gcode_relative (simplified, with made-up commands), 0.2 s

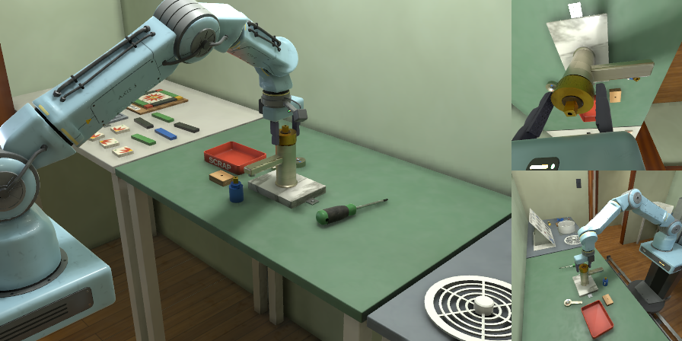R 709 37 149, 0 1 -100, -100 -10 0, 64. Base. Camera -192 -950 680, 59 70 -42, 75 -66 -4

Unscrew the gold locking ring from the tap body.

G91 G1 X1.9 Y12.1 Z0.1 A-0.1 B-0.1 C-22.5 S63.9
